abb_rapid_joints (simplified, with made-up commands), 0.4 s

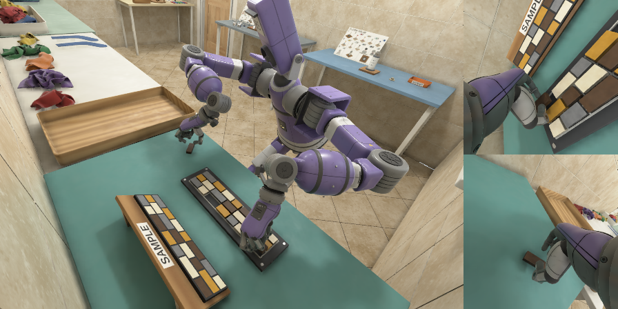R joints 139 23 -103 116 -110 102 -51, 496 -63 29, 0 0 -100, 78 -63 0, 15, tips 17 26 106, 17 68 107, 7 44 74, -10 40 66. L joints 130 76 -92 109 57 -80 34, 524 427 37, -15 36 -92, -99 -13 11, 9, tips 18 -30 107, 18 -63 108, 7 -44 63, -10 -43 56. Torso joints 297. Base. Camera 805 610 605, -47 -60 -64, -83 54 10
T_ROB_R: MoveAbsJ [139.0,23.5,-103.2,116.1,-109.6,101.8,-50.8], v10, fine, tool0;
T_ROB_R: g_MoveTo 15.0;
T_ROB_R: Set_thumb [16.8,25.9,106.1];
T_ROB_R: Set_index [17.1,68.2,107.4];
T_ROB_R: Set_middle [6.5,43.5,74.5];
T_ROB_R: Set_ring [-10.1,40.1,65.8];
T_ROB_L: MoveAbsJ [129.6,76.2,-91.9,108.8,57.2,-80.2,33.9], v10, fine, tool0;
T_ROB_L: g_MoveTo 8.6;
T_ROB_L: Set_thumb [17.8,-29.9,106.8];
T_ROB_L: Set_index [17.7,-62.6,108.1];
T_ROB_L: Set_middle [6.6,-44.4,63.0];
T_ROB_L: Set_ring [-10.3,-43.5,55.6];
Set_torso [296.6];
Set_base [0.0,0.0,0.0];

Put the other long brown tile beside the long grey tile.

T_ROB_R: MoveAbsJ [137.0,23.0,-104.7,116.0,-111.7,101.1,-49.1], v50, fine, tool0;
T_ROB_R: g_MoveTo 15.6;
T_ROB_R: Set_thumb [16.7,25.8,106.0];
T_ROB_R: Set_index [17.0,68.2,107.4];
T_ROB_R: Set_middle [6.6,43.6,73.7];
T_ROB_R: Set_ring [-10.1,40.0,65.0];
T_ROB_L: MoveAbsJ [127.8,76.7,-92.4,109.7,55.4,-78.4,35.5], v40, fine, tool0;
T_ROB_L: g_MoveTo 0.0;
T_ROB_L: Set_thumb [17.4,-35.9,103.8];
T_ROB_L: Set_index [18.7,-55.6,104.5];
T_ROB_L: Set_ring [-10.3,-43.1,55.9];
Set_base [0.1,0.1,0.0];
